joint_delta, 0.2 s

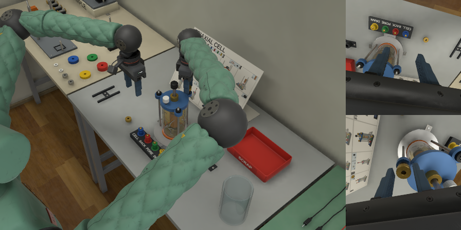R joints 121 9 -117 80 -56 77 118, 826 114 231, 0 -1 -100, -85 -52 0, 37. L joints 116 50 -92 119 112 -97 67, 622 185 294, 0 0 -100, 5 100 0, 53. Torso joints 523. Base. Camera 82 -666 1151, 46 54 -71, 76 -65 -1

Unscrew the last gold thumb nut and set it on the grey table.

R500499499499501501504500 B500500500
